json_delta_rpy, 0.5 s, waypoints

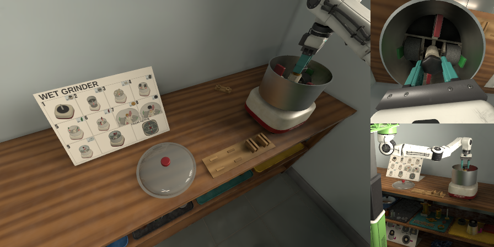R 668 -588 1073, 0 0 -100, -11 99 0, 46. Base. Camera 503 146 1401, 51 -41 -75, -63 -78 0

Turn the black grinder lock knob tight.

{"arm": {"position": {"x": -0.6, "y": 0.4, "z": 0.5}, "rotation": {"roll": 0.1, "pitch": 0.0, "yaw": -59.7}, "grip": 0.38}, "base": {"forward": -0.2, "left": -0.2, "turn_left": 0.0}}
